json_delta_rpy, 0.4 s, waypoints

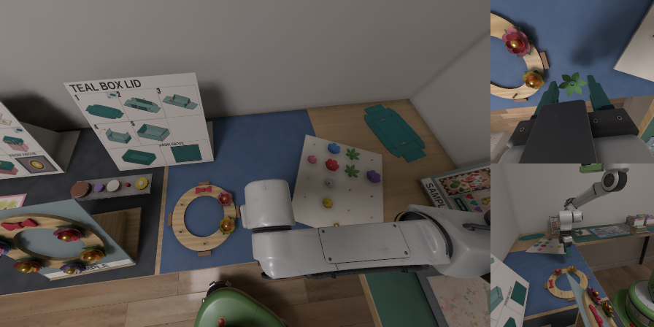R 557 213 77, 0 0 -100, 62 -78 0, 57. Base. Head 29 66. Camera 495 224 574, 36 20 -91, 48 -88 0

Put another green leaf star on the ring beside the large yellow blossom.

{"arm": {"position": {"x": -128.2, "y": 104.4, "z": 0.3}, "rotation": {"roll": 0.4, "pitch": 0.2, "yaw": -2.3}}, "base": {"forward": 0.0, "left": -0.1, "turn_left": 0.0}}
